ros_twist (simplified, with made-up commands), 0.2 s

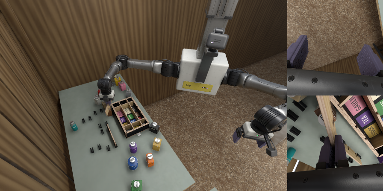R 336 -613 163, 2 -1 -100, -17 98 -1, 5. L 552 192 334, 0 0 -100, 0 -100 0, 94. Camera 1001 -194 961, -70 -16 -70, -23 97 0

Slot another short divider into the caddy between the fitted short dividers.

right_twist: {linear: {x: -0.037, y: 0.108, z: 0.013}, angular: {x: 0.00, y: -0.03, z: -0.70}}
right_gripper: {position: 0.000}
left_twist: {linear: {x: 0.000, y: 0.000, z: 0.000}, angular: {x: 0.00, y: 0.00, z: 0.00}}
left_gripper: {position: 0.094}
